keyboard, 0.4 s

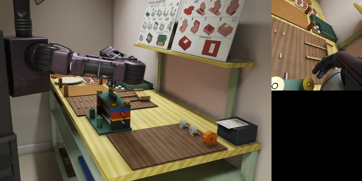R -115 331 1289, 0 100 0, 22 0 98, 38, tips 12 14 104, 20 64 105, 5 64 105, -9 34 53, -18 33 49. Base. Camera 486, 1 26 97, 100 -3 0

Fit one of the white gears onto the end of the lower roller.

> d66 f1 s42 i2 q3 l7 ring 0 0 2
